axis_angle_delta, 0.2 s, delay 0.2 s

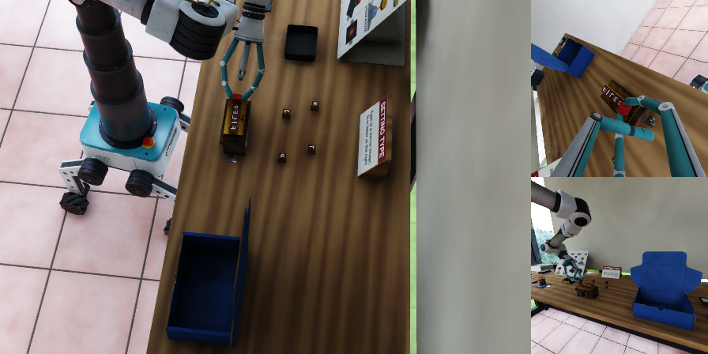R 440 -141 113, 0 -70 -71, -20 70 -69, 46, tips 0 53 154, 15 7 200, -16 9 200. Base. Camera 761 -1141 1568, -11 47 -87, 97 26 2

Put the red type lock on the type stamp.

position: 0.1 -0.3 -0.8; rotation: 0.25 -0.67 -0.70 0.6; gripper: 3.1; thumb: 0.0 0.0 0.0; index: -0.6 -0.1 -0.1; middle: 0.6 -0.1 -0.1
base: 0.0 0.0 0.0
